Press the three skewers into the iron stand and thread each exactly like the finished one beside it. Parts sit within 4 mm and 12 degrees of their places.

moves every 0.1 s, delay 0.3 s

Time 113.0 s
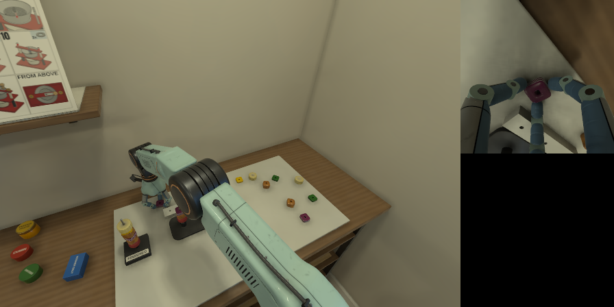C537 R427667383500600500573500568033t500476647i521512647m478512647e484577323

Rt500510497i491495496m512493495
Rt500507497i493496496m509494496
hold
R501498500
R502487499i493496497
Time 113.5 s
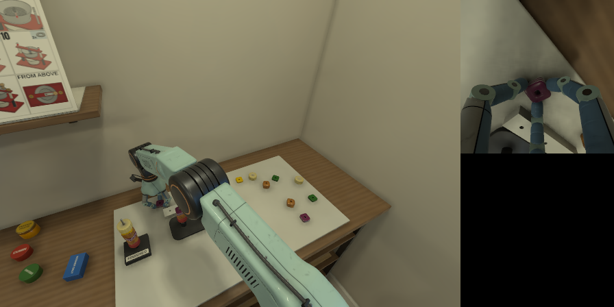C537 R427667383500600500573500568030t500477647i520511647m480512647e484577323

R505474498500499500500
R513464496500497500500
R521461493500496500500
R526461491500496500500
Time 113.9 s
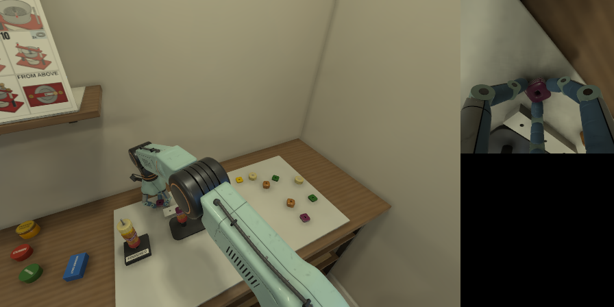C537 R428663383500600500573500569030t500477646i520511646m480512647e486573322

R529463490500496500500t500508498i491496497m510493496
R531464489500496500500t500509497i490495496m511492495
R533465488500496499500
R533467489499496499500t500509496
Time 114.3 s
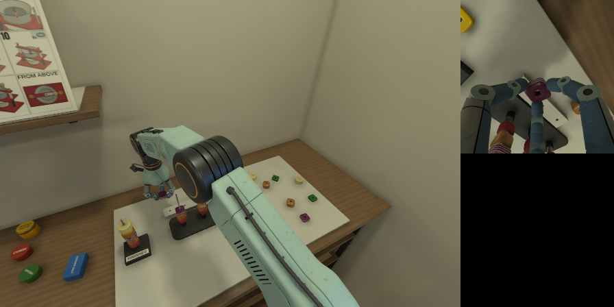C537 R438646380500600500569500573030t500477646i520511646m480512647e494553317

R534466489499496499500m512492494
R534467489500496499500
R534468488500496499500
R534468488499496500500
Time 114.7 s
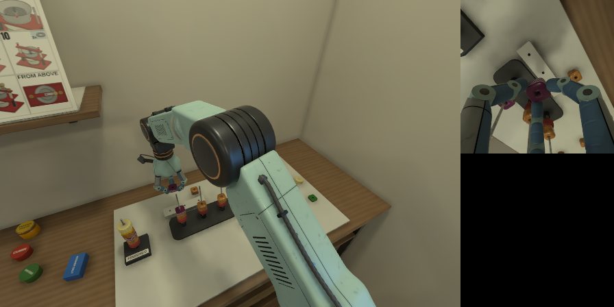C537 R452631375499600500564500577030t500477646i519511646m479512647e505537310

R534469488499496500500
R530473490499496499500
R523479492500497499500
R513489496
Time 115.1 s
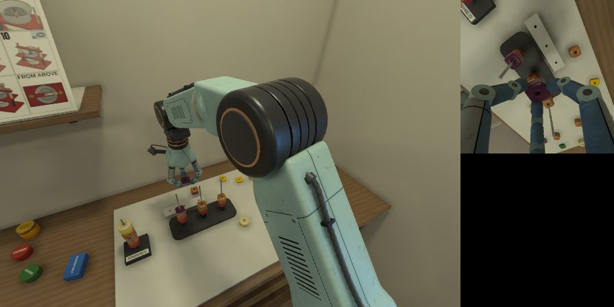C537 R467617369499600500559500581030t500477646i519511646m480512647e517525300

R504496499
hold
hold
R500518501
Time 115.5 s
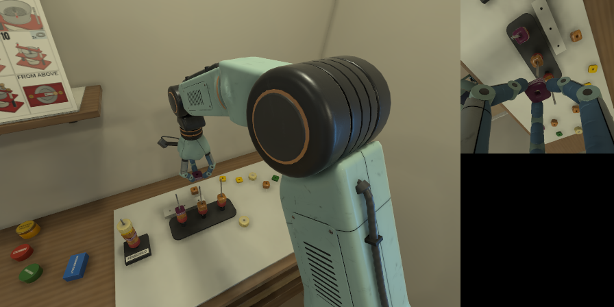C537 R475609367500600501556500583030t500477646i519511646m480512647e521521296

R500534501
R499532501
R499522501500500500500
R500527500i491494496m511491495
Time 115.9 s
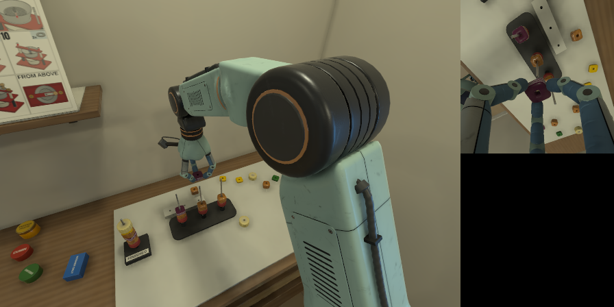C537 R475615367500600500556500583030t500477646i519511646m480512647e520523298

R500537500
R500541501
R500539501
R500529500
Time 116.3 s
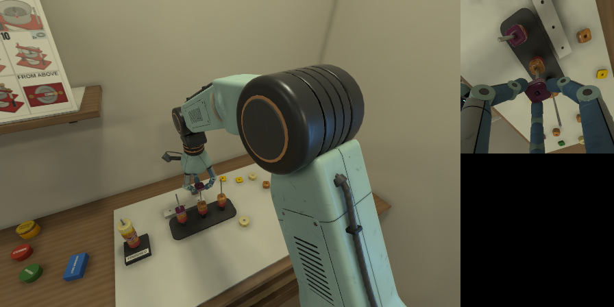C537 R475627367500600500556500583030t500477646i519511646m479511647e517526302

R500519500
R500509500
hold
hold
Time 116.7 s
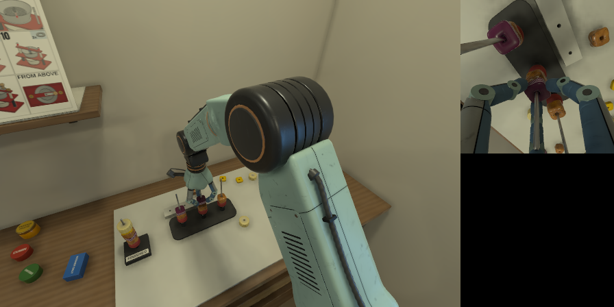C537 R475642367500600500556500583030t500477646i519511646m479511647e514530307

Rt500507498i494496498m509494496
R500501500t500502499i498499499m503498499
Rt500499500i501501500m499501500
R500497500t500497500i503502500m497502500
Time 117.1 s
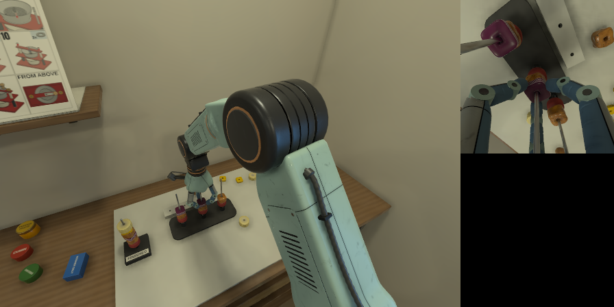C537 R475644367500600500556500583030t500477646i519511646m479511647e514530307

R500485500t500495500i504502500m496502500
R500472500t500492500i507504500m493504500
R500460499t500495500m495503500
R500452500m497502500
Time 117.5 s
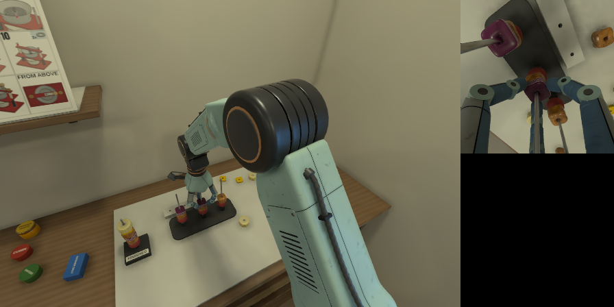C537 R475642367500600500556500583035t500474647i521512646m477512647e515529306

R505451500500503500500
R513455500500507500500
R528468499499511500500
R542482499499514500500
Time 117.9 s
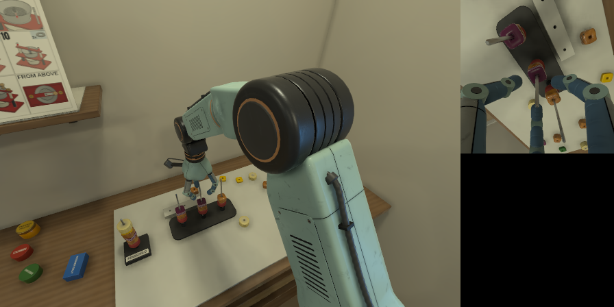C537 R475624367500600501557500582047t500468647i527515646m472515647e520524299

R550494500500515500500
R550502500500515499500
R550507500500515499500
R549511500500515499500
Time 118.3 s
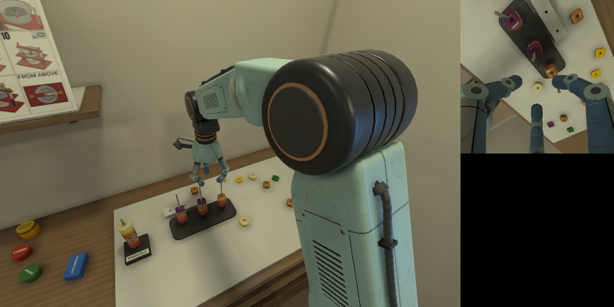C537 R490612367499600500570500571048t500468647i527516646m472515647e528518293

R550514499500515499500
R549516499500515500500
R548518500500515500500
R547520500500515499500
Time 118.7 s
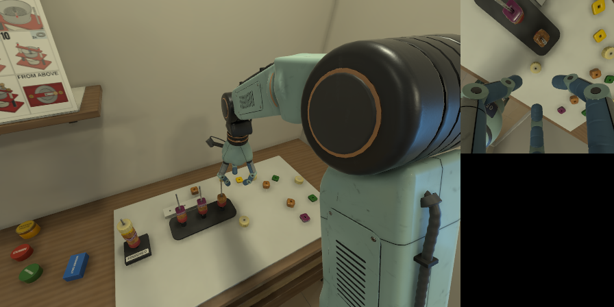C537 R511616366500600500585500553048t500468647i527516646m472515647e535516290

R546522500500515499500
R545523500500515499500
R545524500500515499500
R544526500500515499500
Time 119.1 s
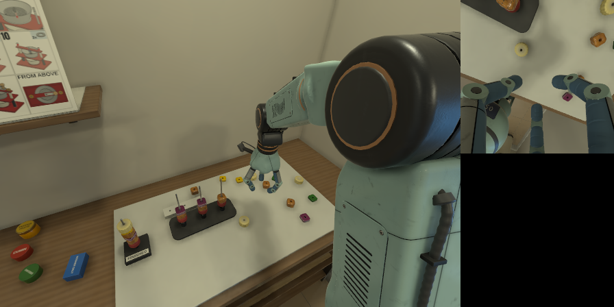C537 R533624366499600500595501532048t500468647i527516646m472515647e540516292

R543527500500515499500
R542528500500514499500
R542529500500514500500
R540529500500514500500
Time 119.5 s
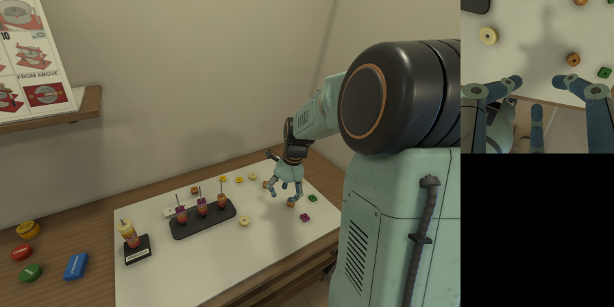C537 R552635366500600500600500510048t500468647i527516646m472515647e546519298

R535527500500513499500
R526522500501510499500
R514512499501506499500
R504503499
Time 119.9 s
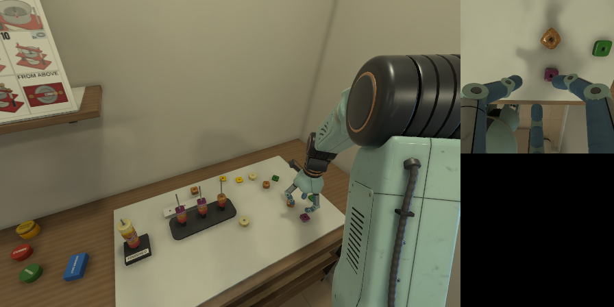C537 R570648365499600499599501488048t500468647i527516646m472515647e554524307

hold
hold
R499514500
R499528500
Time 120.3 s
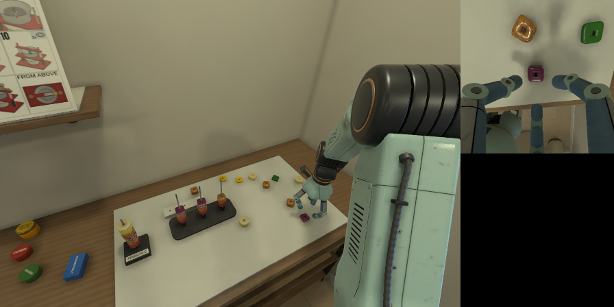C537 R576652365500600500598500480048t500468647i527516646m472515647e556525309

R499530500
R500525500
R500518500
R500511500
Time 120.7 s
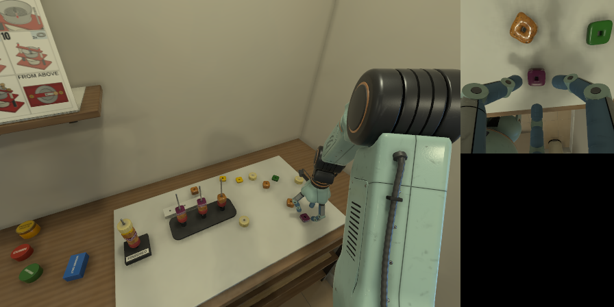C537 R575660365500600500598500481048t500468647i527516646m472515647e557530314

R500504500
Rm501500500
hold
Rm501501500
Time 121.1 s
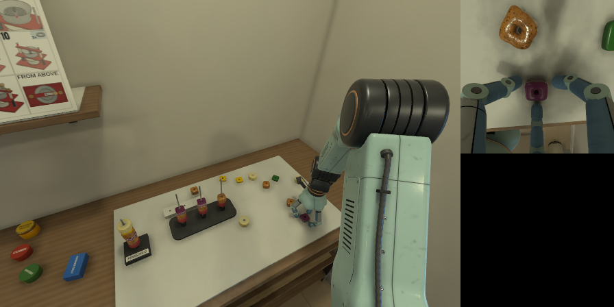C537 R575666365500600500598500481048t500468647i527516646m472515647e558532317

Rt500505500i496498500m505498500
hold
R499500500t500505500
Rt500505500i496498500m505497500
Rt500505500i496498500m505497500
Rt500505500i496498500
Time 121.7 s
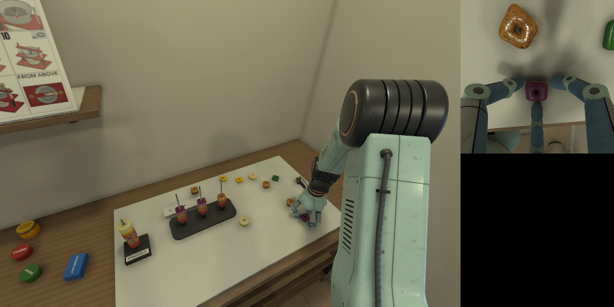C537 R575666365500600500598500481041t500472647i524514646m474515647e558532318

Rt500501500i501500500m505497499
Rt500499500i501500500m505497500
Rm505497500
Rt500505498i495497498m503498498
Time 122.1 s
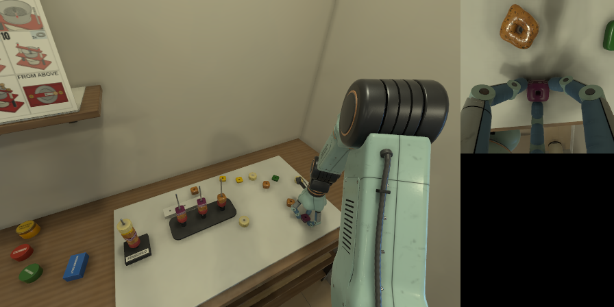C537 R575666365500600500598500481033t500477647i522513647m478513647e558532317

Rt500509497i491494497m508495496
Rt500510497i489494496m509495495
Rt500507498i492495497m507496497
R499498500
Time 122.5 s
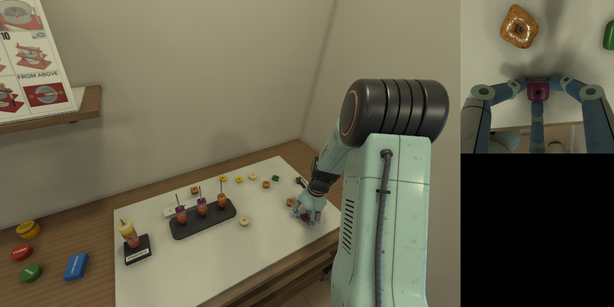C537 R575666365500600500598500481031t500477647i522513646m481511647e558532317

R496488500500499500500
R490476501
R477470502500499500500
R466469503500498500500
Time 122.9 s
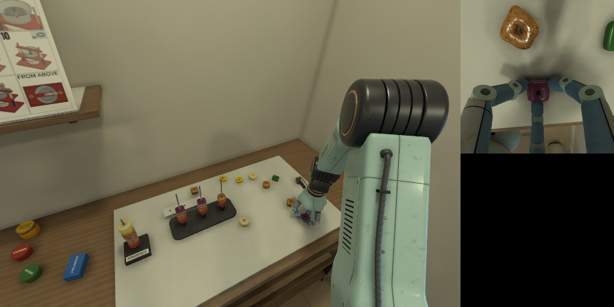C537 R574666365500600500598500481030t500478647i521513646m481511646e557531316

R461470504
R459471505499498500500t500508497i491493496m508495496
R459473505t500509497i489493496m510495496
R459473505500498501500t500509496i489492495
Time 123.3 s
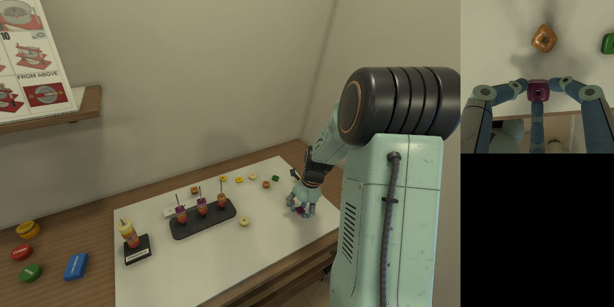C537 R563653366500600501599500483030t500478647i521513646m481511646e549524308

R459474505
R458474504500499501500
R458475504500498501500
R458474505
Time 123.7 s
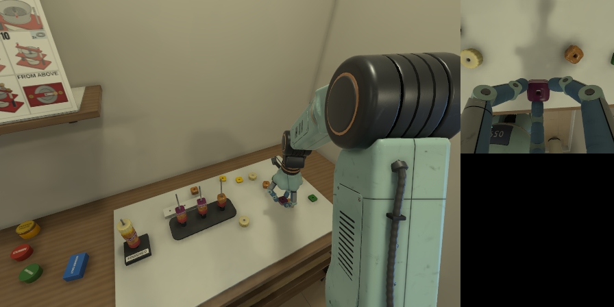C537 R545640369501600501599499486030t500478647i521513646m482511646e542520301

R458475505499498500500
R457475505
R456475505500498501500
R457475505
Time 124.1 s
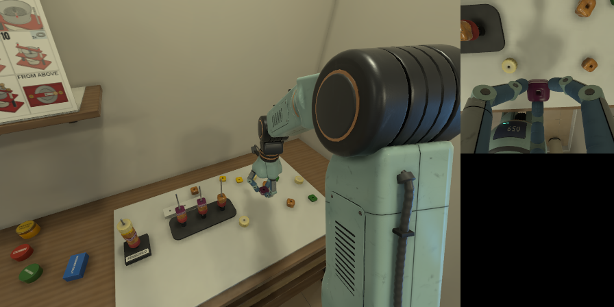C537 R527629371501600501599500488030t500478646i521513646m482511646e536519297

R457475505500498501500
R459476505
R463479504500498500500
R471484503
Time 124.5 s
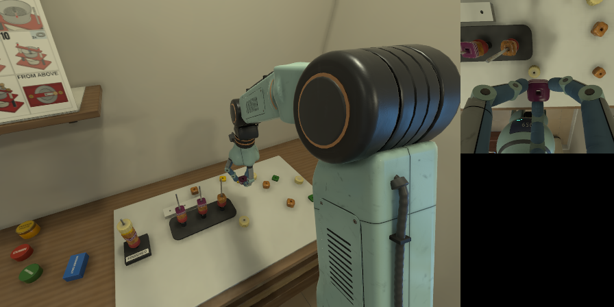C537 R508618373500600500600500490030t500478646i521513646m482511646e531520297

R484491502
hold
R501500500500500501500i488493495
hold
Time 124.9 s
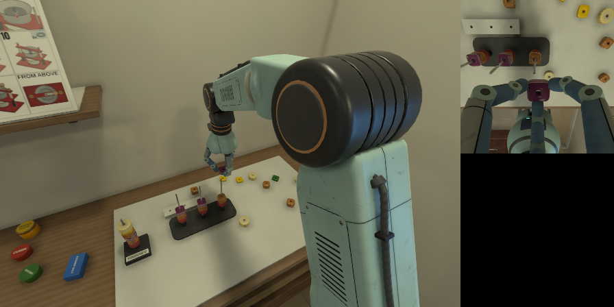C537 R493610375501600500600499493030t500478646i521513646m482511646e527521298

R500503500
R500517501
R501531502
R501531502
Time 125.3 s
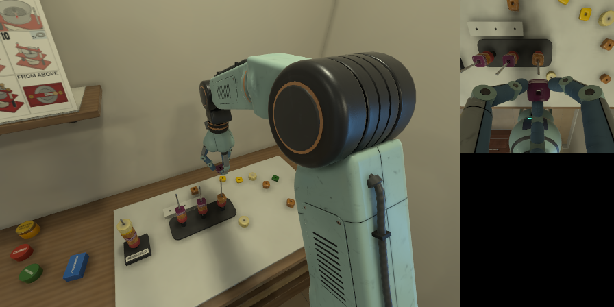C537 R493610375500600500600500493030t500478646i521513646m482511646e527521298

R500523501
R500528500
R500536500
R500541501
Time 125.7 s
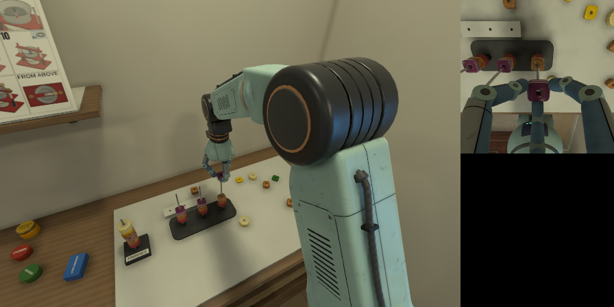C537 R493621375500600500600500493030t500478646i521513646m482511646e525523302

R500540500
R500530500
R500518500
R500508500
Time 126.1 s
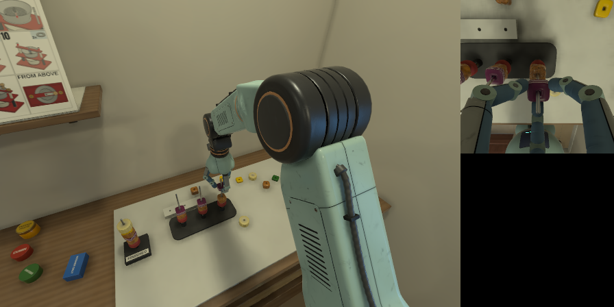C537 R493637375500600500600500493030t500478646i521513646m482511646e523528308

hold
hold
R500501500t500507498i491494496m507496497
Rt500502499i497498499m502499499
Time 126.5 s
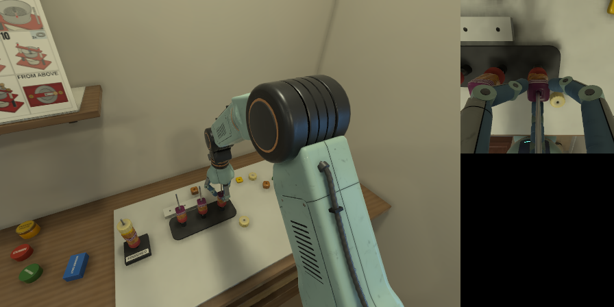C537 R493644375500600500600500493030t500478646i521513646m482511646e522530310

Rt500499500i501501500m499501500
R500498500t500497500i503502500m497502500
R500486500t500495500i504502500m496502500
R500472500t500484500i513507500m487507500
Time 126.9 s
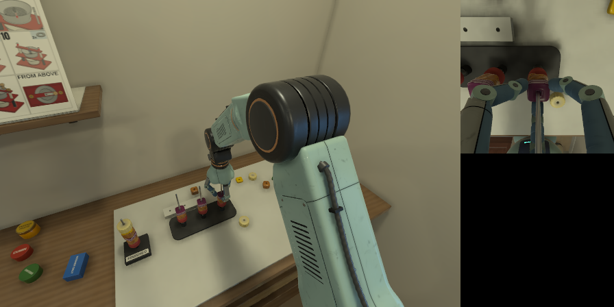C537 R493644375500600500600500493031t500477646i522514646m481512646e522530310

R500460500t500487500i510504500
R501454500i507503500
R502451503500502500500
R505455508499504500500
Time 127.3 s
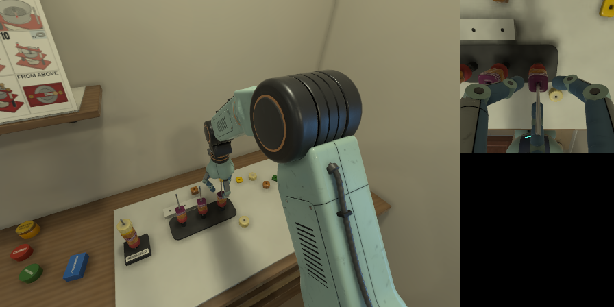C537 R493633375500600500600500493054t500464647i531519647m471517647e524526306

R515473520499506500500
R525494532500508500500
R531510536500509500500
R532518533500509500500
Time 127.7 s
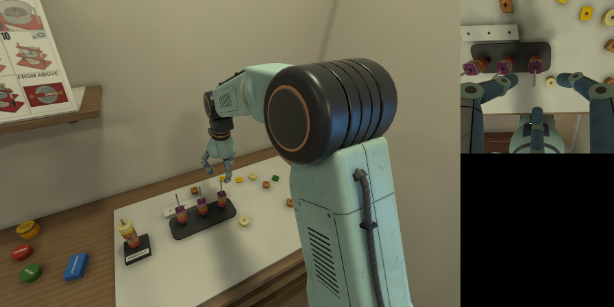C537 R496615380500600500599500487060t500462647i533519647m467519647e527524303

R533524529500509499500
R533526525500508499500
R533528523501508500500
R534530521501509500500
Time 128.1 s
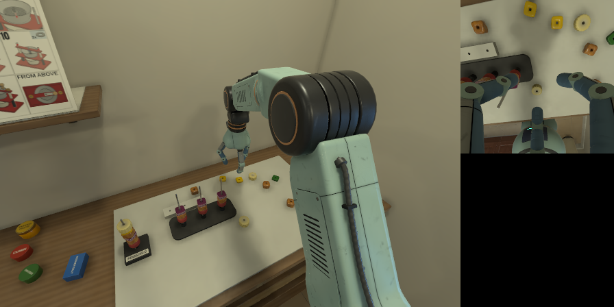C537 R510622394500600499596500474060t500462647i533519647m467519647e530530314

R534531517501509500500
R534531515501509500500
R535532513500509499500
R534533511500509499500
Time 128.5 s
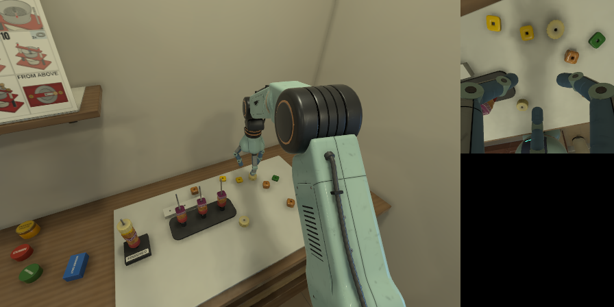C537 R525635403500600500592500461060t500462647i533519647m467519647e535538323

R530529508501508500500
R524523505501506500500
R513512502
R504504500
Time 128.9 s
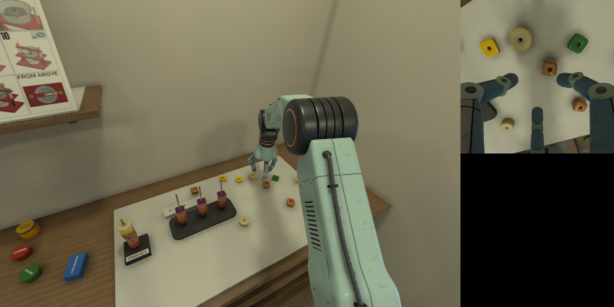C537 R540649408500600500586500449060t500462647i533519647m467519647e541545330

hold
hold
R500516500500504500500t500505500i496497500m504497500
R499530500500506500500
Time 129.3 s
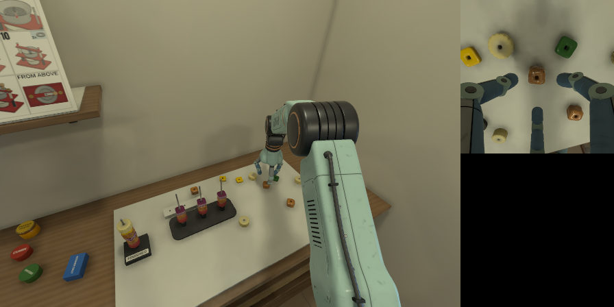C537 R543652408500600500585500447060t500462647i533519647m467519647e543547332

R499528500500504500500t500505500i496497500m504497500
R500519500t500505500i496498500m504498500
R500510500t500505500i496498500m504498500
R500505500t500505500i496498500m504498500
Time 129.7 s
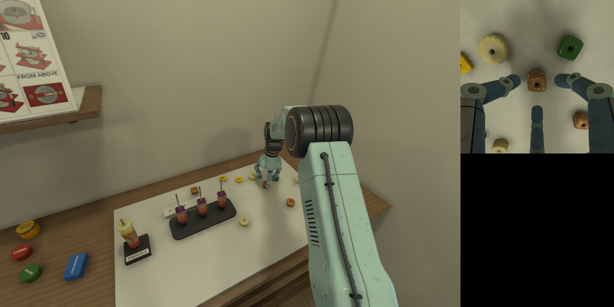C537 R543661408500600500582500442051t500467647i530517647m470517647e542551334

Rt500505500i496498500m504498500
Rt500505500i496498500m504498500
Rt500505500i496498500m504498500
Rt500505500i496498500m504498500
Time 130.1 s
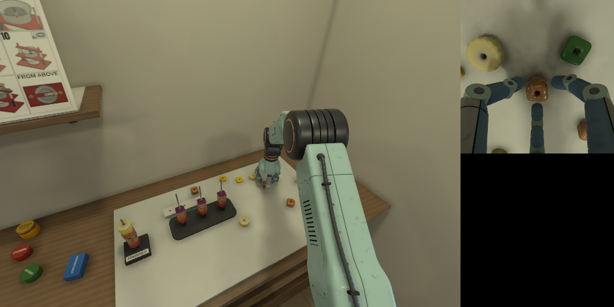C537 R543664408500600500582500442041t500473647i525515647m475514647e542552336

Rt500505500i496497500m504498500
Rt500499500i500499500m504498500
Rt500501499i498498499m501499499
Rt500505498i494496498m505497498
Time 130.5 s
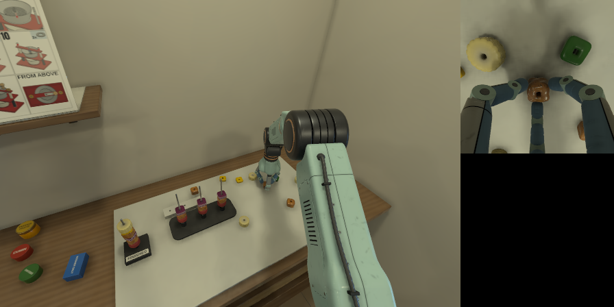C537 R543664408500600500582500442032t500478647i522513647m479512647e542552336

Rt500510497i489494496m508495496
Rt500510496i488493494m510494495
R499498500m510494495
R496486498500498500500i489493495
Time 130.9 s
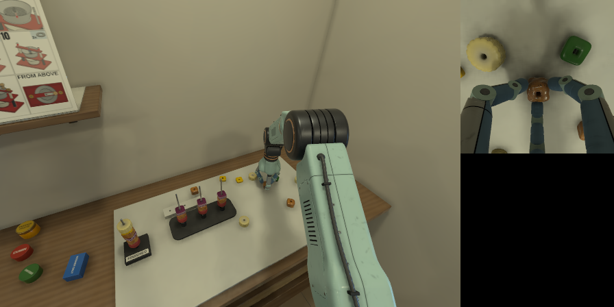C537 R543664408500600500582500442030t500479646i521512647m480512646e542552336

R492473494500496500500
R483465487500494500500
R475463482500491500500
R470463480499490500500
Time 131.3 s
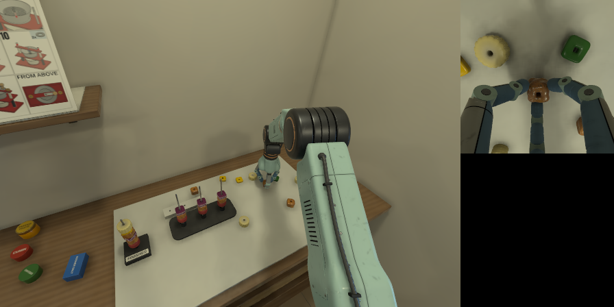C537 R541658407500600500583500445029t500479646i520512646m480511646e541548333

R468463479499490500500
R468465478499490500500
R467465477500490500500
R467466477500490500500
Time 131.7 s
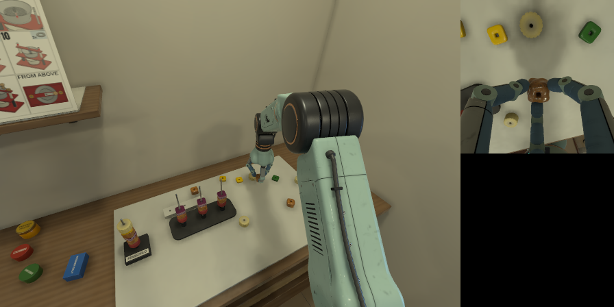C537 R529642399500600500590500457029t500479646i520512646m480511646e536537322

R466466478499490500500
R467467478499490500500
R467467478499490500500
R466466477499490501500
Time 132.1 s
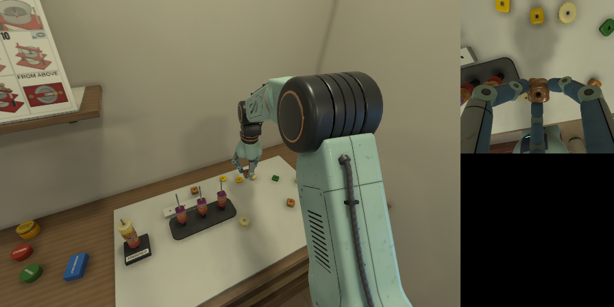C537 R514626389501600501596500472029t500479646i520512646m480511646e531528311

R467468478499490501500
R471472481500492500500
R477478485500494500500
R487488491499496500500
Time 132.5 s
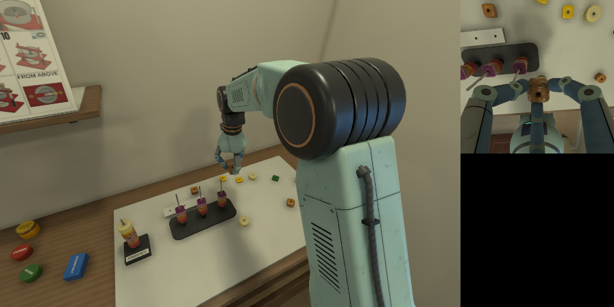C537 R499612379500600500599500487029t500479646i520512646m480511646e528522301

R496496497
hold
hold
R500514502
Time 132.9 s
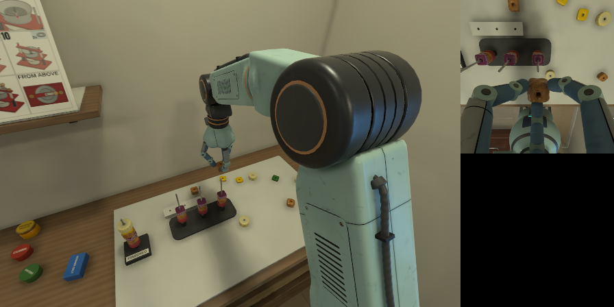C537 R493606375501600500600499493029t500479646i520512646m480511646e527521298

R500526503
R500526503
R499518502i490492496m510495496
R500515501
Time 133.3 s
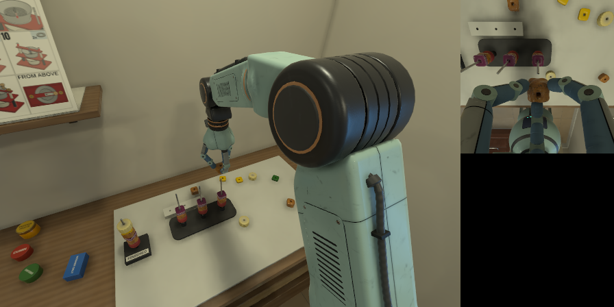C537 R493611375501600500600499493029t500479646i520512646m480511646e526522300

R500517500
R500523500
R500531500
R500534501
